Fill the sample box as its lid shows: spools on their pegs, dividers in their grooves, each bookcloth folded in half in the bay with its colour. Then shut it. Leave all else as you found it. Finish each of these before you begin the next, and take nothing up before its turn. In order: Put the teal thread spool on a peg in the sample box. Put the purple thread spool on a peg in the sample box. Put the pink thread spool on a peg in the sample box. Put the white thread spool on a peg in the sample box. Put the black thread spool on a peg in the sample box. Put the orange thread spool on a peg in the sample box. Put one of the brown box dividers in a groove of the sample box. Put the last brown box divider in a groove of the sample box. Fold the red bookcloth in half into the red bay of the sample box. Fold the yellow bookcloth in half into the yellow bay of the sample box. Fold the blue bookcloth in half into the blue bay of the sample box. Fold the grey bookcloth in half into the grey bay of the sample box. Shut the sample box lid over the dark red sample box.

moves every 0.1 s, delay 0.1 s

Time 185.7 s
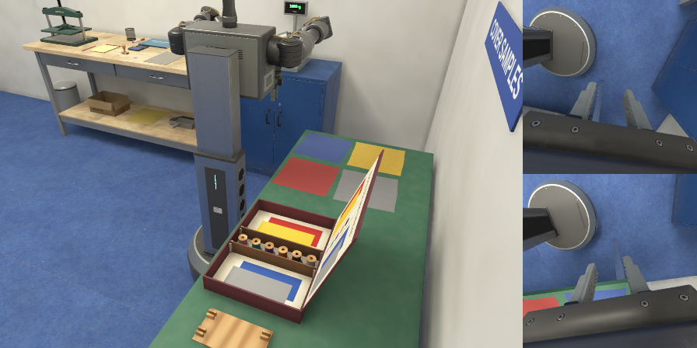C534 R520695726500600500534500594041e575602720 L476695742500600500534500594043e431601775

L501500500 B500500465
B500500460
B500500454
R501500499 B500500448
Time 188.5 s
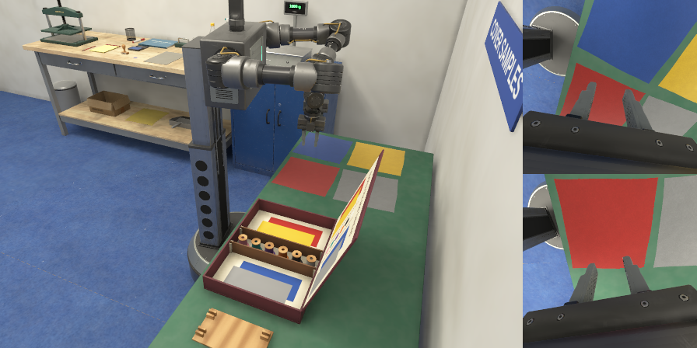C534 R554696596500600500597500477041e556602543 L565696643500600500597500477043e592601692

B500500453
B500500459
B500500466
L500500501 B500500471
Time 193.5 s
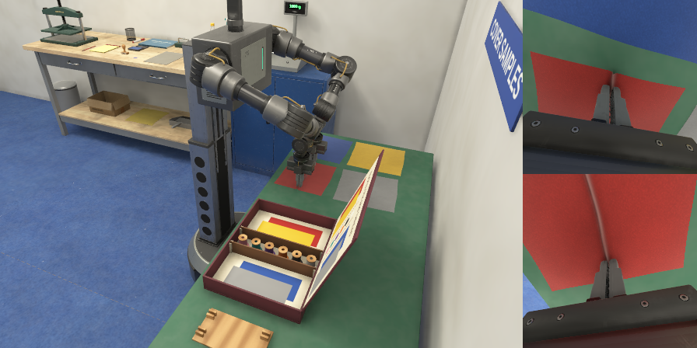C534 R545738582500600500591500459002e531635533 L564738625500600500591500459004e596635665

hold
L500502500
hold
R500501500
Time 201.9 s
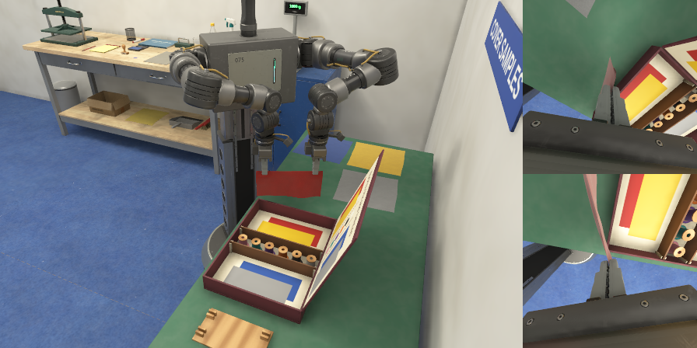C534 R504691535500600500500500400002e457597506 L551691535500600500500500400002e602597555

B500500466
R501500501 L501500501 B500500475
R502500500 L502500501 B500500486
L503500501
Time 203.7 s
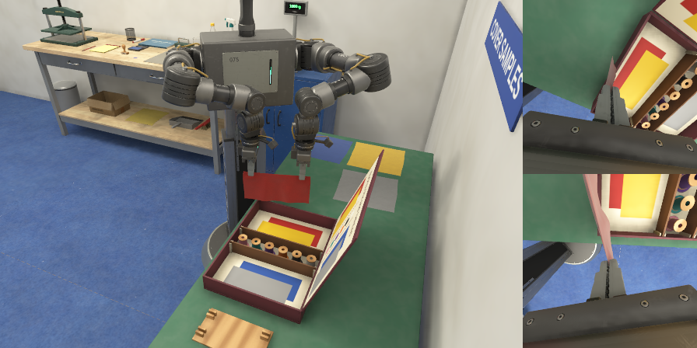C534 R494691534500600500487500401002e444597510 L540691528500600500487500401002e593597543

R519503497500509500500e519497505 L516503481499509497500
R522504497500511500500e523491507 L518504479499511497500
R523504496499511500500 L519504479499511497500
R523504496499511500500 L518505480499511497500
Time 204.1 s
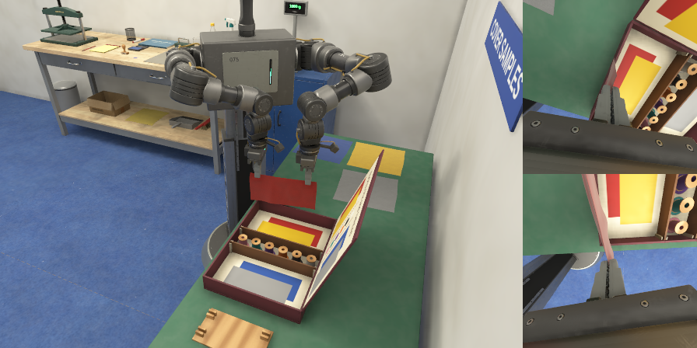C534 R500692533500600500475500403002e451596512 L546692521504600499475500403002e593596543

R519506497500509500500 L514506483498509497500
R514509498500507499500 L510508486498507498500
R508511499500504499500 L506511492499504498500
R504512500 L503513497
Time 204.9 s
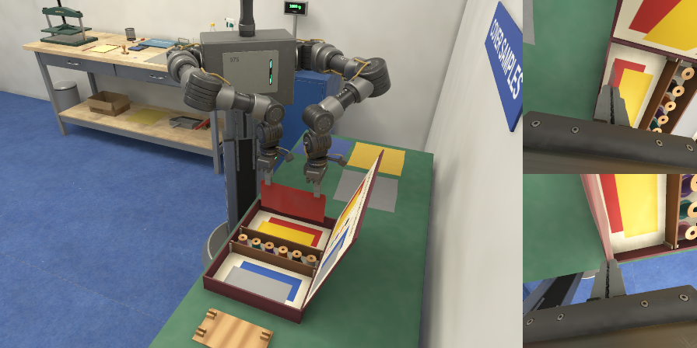C534 R510700531500600500462500408002e459603514 L553700513508600497461500408002e593601542

R500513500e500514499 L500513500
R500511500 L500511500
R500508500 L500508500
R500505501 L500505501
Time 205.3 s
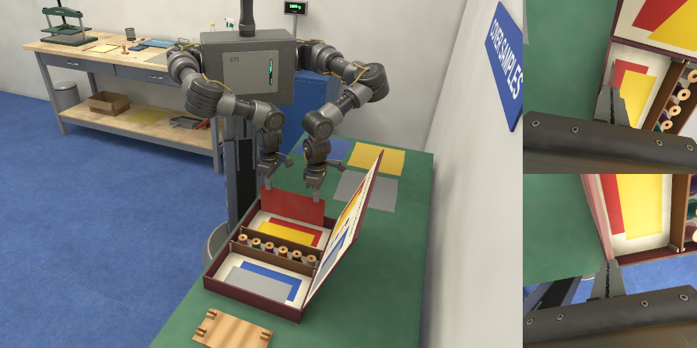C534 R510705531500600500462500408002e459608514 L553705513508600497461500408002e592605542

hold
hold
hold
hold
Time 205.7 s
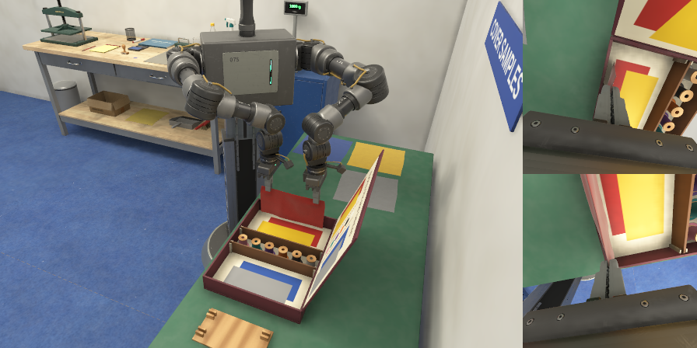C534 R510707532500600500462500408002e459609514 L553707514508600496461500408002e592606542

hold
R499501500 L500501500
R499502500500501500500 L500502499
R499505499 L499505498
R498506497 L499506497
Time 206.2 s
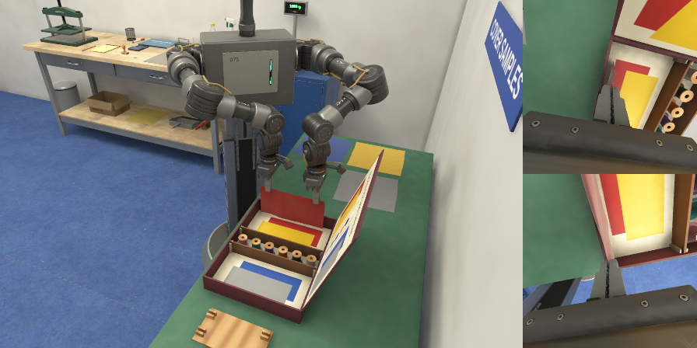C534 R510707532500600500461500408002e459609514 L553707513508600496461500408002e592606542

R497507495 L498507495500501500500
R496506493 L496506493
R495506491 L496506491
R495507490 L496506491
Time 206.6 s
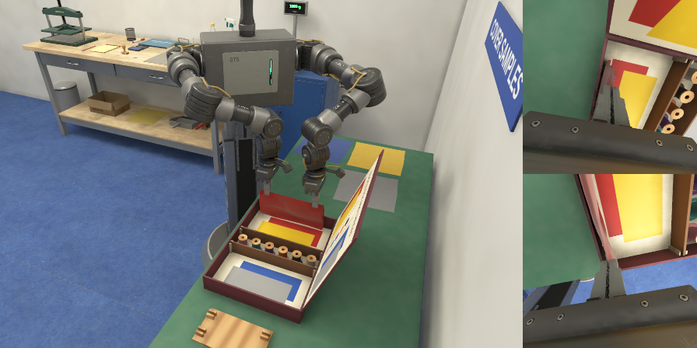C534 R509710529500600500461500408002e458611513 L552710511508600497461500408002e590608541

R496508491 L496508491
R496509491 L496509491
R496509491 L496510491e489505496
R496509491 L496509491
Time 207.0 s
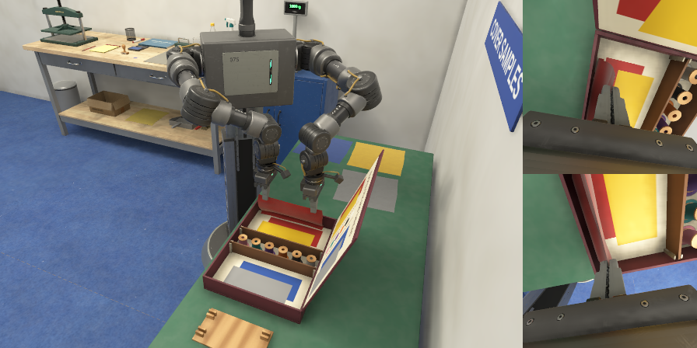C534 R507713525500600500461500408002e456613513 L550713507508600497461500408002e587611539

R495510491 L496509491
R495510491 L496509491
R496510491 L496510491
R496509491 L496510491
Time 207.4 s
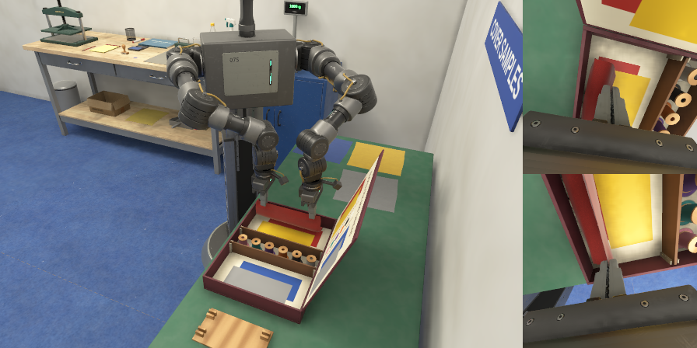C534 R505717522500600500461500408002e454616512 L549717504508600497461500408002e583613538

R496509492 L496510491
R496510491 L496509491
R496510491 L496509491
R496510491 L496510491
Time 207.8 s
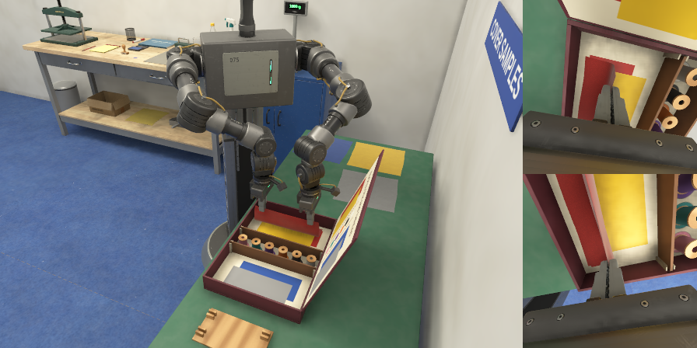C534 R504721518500600500461500408002e453618512 L547721500508600497461500408002e578617537

R496509491 L496510491
R496509491 L496509490
R495509491 L496509491
R495510491 L496510491
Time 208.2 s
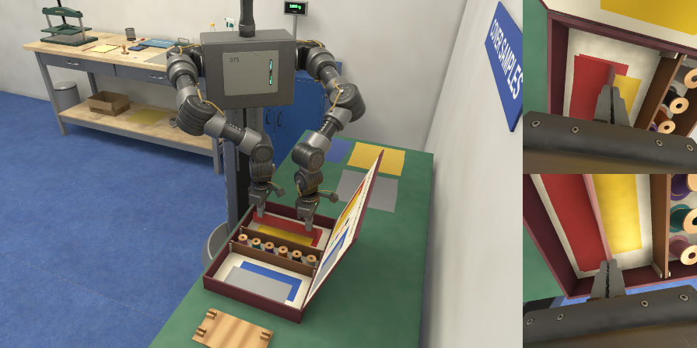C534 R502725514500600500461500408002e452621512 L546725496508600497461500408002e574620536

R496510491e501503501 L497510491
R496510491 L496510490
R496509491 L496510491
R496510491 L496510491
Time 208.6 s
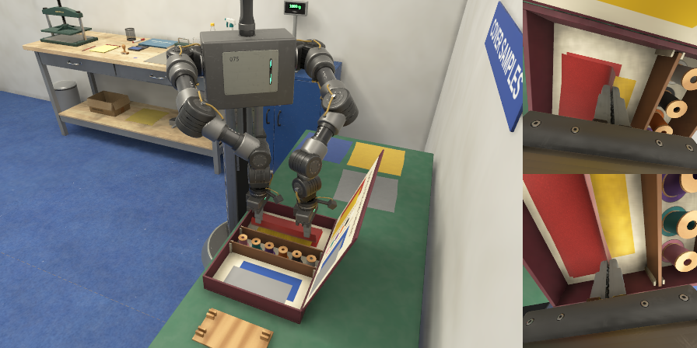C534 R500729511500600500461500408002e451622512 L544729492508600497461500408002e568624536

R496509492 L497509491
R496509492 L496508492
R497507493 L497507493
R497506495 L497506495
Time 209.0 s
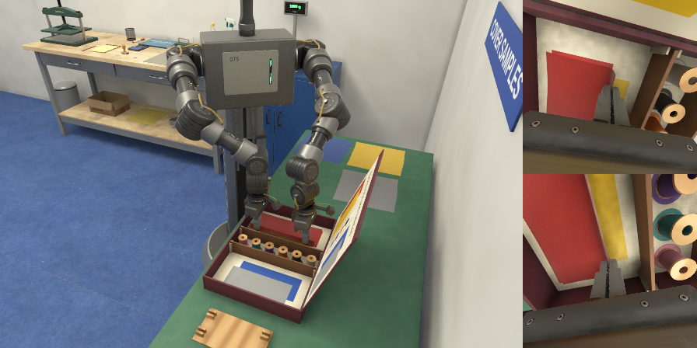C534 R499733507500600500461500408002e451625513 L542733489508600497461500408002e562628536

R498505496 L498506496
R498505496 L499504496
R499504497 L499503497
L500502498
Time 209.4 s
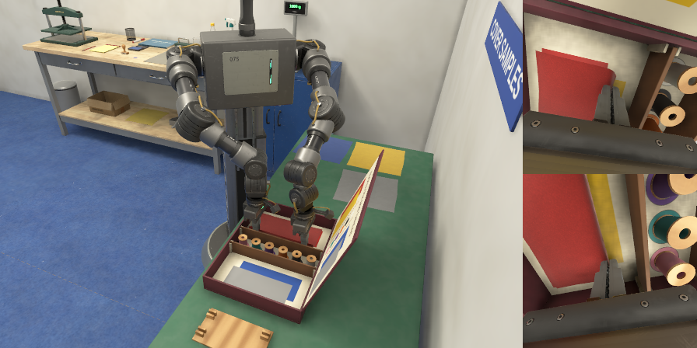C534 R498735505500600500461500408002e451627513 L542735487508600497461500408002e558631536

hold
R500500500
L500500500
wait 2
R500500500500500501510 L500500500500500500510
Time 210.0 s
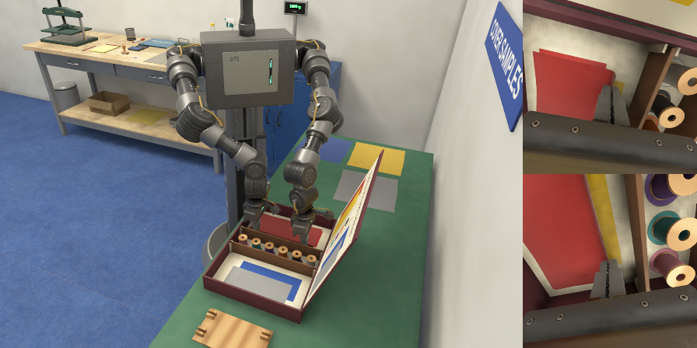C534 R498735505500600500461500408002e451627513 L542735487508600497461500408002e557632536

R500499500500500501511 L500500500500500500511
hold
R500499500500500500516 L500500500500499501508
R500499499 L499499499
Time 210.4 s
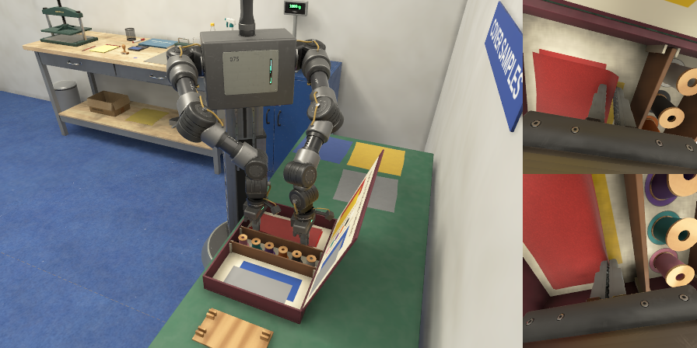C534 R498735505499600500461500408007e451627513 L542735487508600497461500408018e557632536

R499498498 L499498498
R499497497 L498497497
R498496496 L498496496
R498493496 L498493496
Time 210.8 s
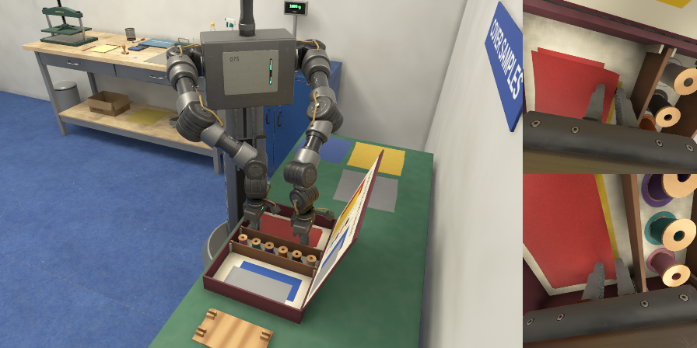C534 R498734504499600500461500408018e451627513 L541734486507600497462500408018e556632536

R499489497 L499489497
R500485499 L499484499e506492497
R500481500 L500481500e509489496
R501476501 L501476501
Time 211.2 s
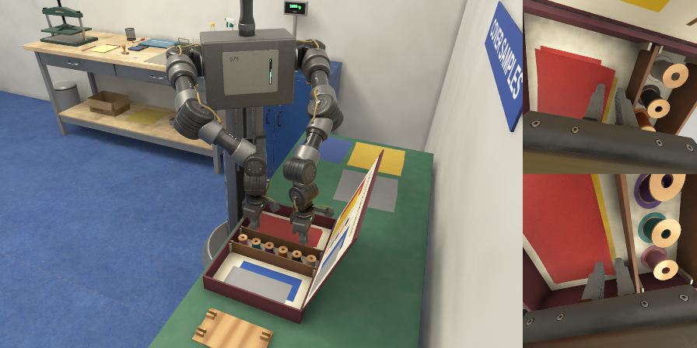C534 R497730503499600500461500408018e450624512 L541730485507600497462500408018e556629536

R501474503500500500506 L502474503500500500506
R502471505e496476497 L503471505
R503470508500500500513 L503470508501500500513
R505468511 L504468510
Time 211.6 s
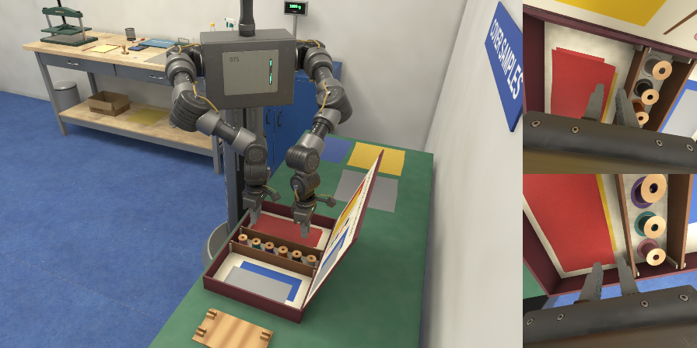C534 R498719504500600500461500408030e448616511 L541719486507600496462500408028e563622535

R505468513500500500507 L505467512500500500507
R505467513 L506466513
R506468512501500500504 L506468513500500500504
R505473510 L504474510
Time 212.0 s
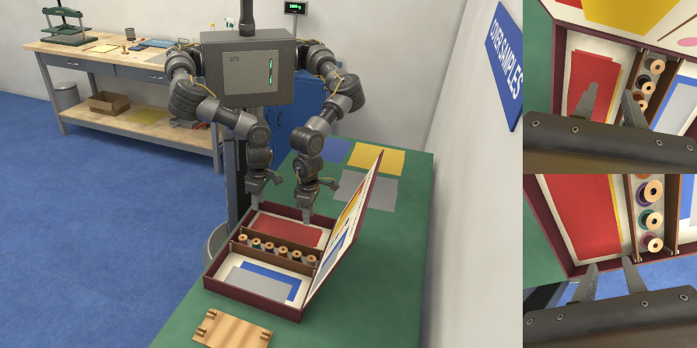C534 R500706509500600499461499408042e447607510 L543706491507600496462499408042e572611535

R503480507 L503481507
R501490504 L502490504
hold
hold
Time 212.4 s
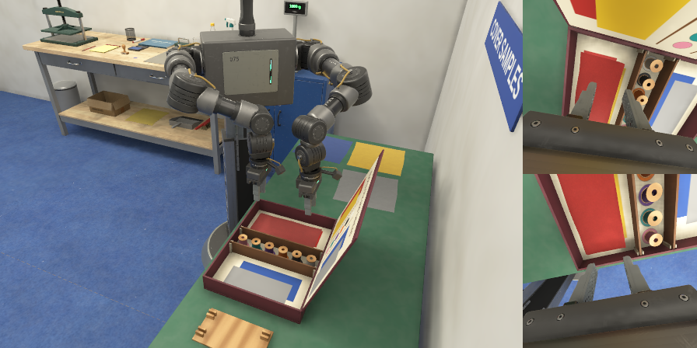C534 R501699512500600500461500408042e447602510 L545699494508600496462500408042e577606536

hold
R499499503500499500500 L499498504
R497497505500498500500 L497497508501498501500
R494494509499496500500e497491500 L496494515501496502500e507491503
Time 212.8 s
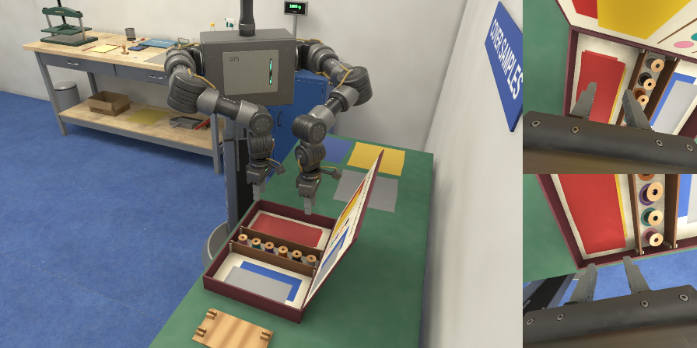C534 R501699512500600500462500408042e447602510 L544699494507600497462500408042e578606536

R491492513499494500500 L494492521501495502500e512484504
R489490517500492500500 L493489527501493503500e514486505
R487488519500492500500 L492488531502492504500e517491506
R488489518500492500500 L493488530502493504500e515489506
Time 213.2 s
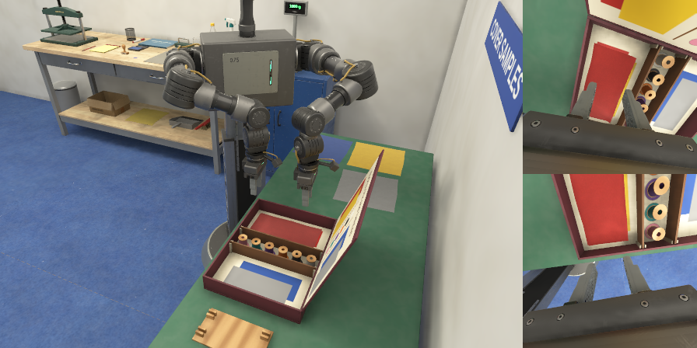C534 R497695518500600500470500405042e445598510 L542695503504600498470500405042e582601538

R489492516500493500500 L494491526501494503500e510487505
R493494511 L495493519501495502500e508489504
R495496507501497500500 L496496512
R498498503 L498498506501499501500
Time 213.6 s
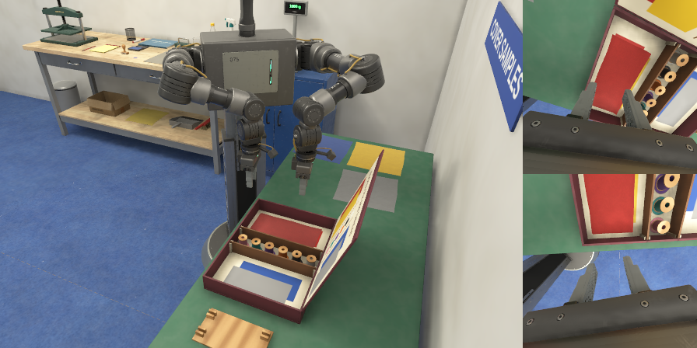C534 R493692523500600499477499403042e441595510 L540692512500600500477500403042e587597540

hold
hold
hold
hold
